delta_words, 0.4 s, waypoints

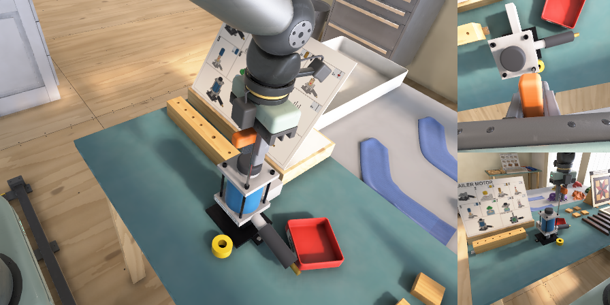R 77 382 383, -1 100 0, 50 0 -86, 19. Camera 1474, 7 71 70, 100 -9 0

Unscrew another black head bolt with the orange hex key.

R right 2 down 1 near 1 ccw 55 close 19
